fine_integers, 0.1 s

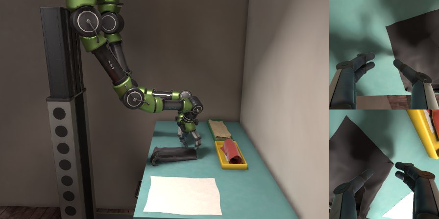R 533 16 864, 20 -15 -97, 76 -60 24, 49, tips 0 -34 145, 12 33 146, -12 33 147. L 489 160 859, 5 14 -99, -35 -93 -15, 41, tips 0 29 146, 12 -28 146, -12 -28 146. Base. Camera 469 -1394 1491, -6 96 -28, 100 6 -1
53281,1631,86417,26209,12804,1639,4929,0,-3373,14511,1151,3275,14640,-1152,3257,14660,48889,16031,85866,-29470,5341,-401,4065,0,2949,14559,1152,-2814,14650,-1152,-2838,14634,0,0,0

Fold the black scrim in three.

53370,1579,85571,26215,12805,1647,4963,0,-3400,14515,1152,3303,14642,-1151,3284,14661,48914,15930,84912,-29462,5342,-403,4055,0,2993,14566,1152,-2793,14650,-1151,-2847,14628,1,4,3
